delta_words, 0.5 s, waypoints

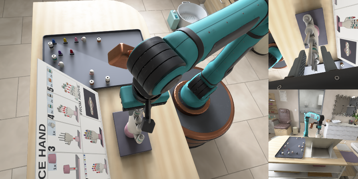R 73 486 193, 0 100 1, -97 0 -23, 35. Camera 692, 11 88 47, 99 -12 0

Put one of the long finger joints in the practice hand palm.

R left 10 up 21 away 42
